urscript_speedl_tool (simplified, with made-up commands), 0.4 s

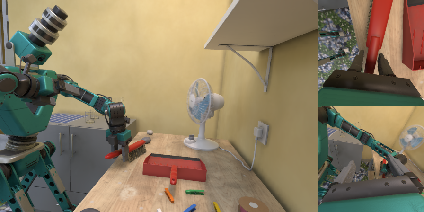R -335 77 637, 27 27 93, 90 -41 -14, 94. L -145 331 731, 8 98 17, 90 0 -44, 42. Camera 371, 1 14 99, 100 -6 0

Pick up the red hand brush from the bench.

right: speedl(in_tool([0.000, 0.000, 0.000, 0.00, 0.00, 0.00]), a=5)
right: rq_move(0)
left: speedl(in_tool([0.013, -0.001, 0.000, 0.00, 0.70, 0.00]), a=5)
left: rq_move(141)
